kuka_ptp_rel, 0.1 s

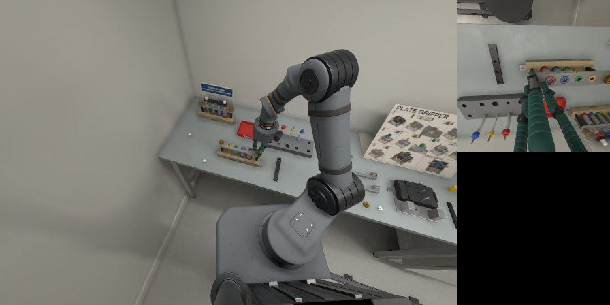R joints 52 -73 33 119 -8 31 170, 461 -5 117, 0 0 -100, -38 92 0, 31. Torso joints 854. Camera 9 166 824, 54 -2 -84, -5 -100 0

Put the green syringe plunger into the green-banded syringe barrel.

PTP_REL {A1 -0.12, A2 0.14, A3 -0.62, A4 0.03, A5 -0.18, A6 0.69, A7 -0.44}
GRIP(37.3)
